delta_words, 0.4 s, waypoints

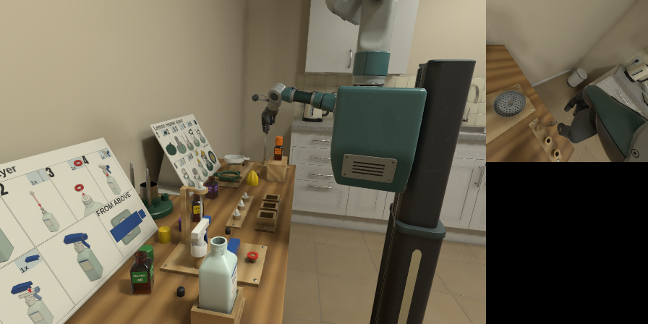R 124 231 1436, -1 100 0, -21 0 98, 15, tips 15 26 124, 15 68 126, 6 44 74, -10 40 66, -22 39 59. Base. Camera 420, 1 27 96, 100 -3 0

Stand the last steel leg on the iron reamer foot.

R right 2 down 10 away 3 tipaway 0 close 1t500501500i500500500m500500500r500500499l500500499 B500500500
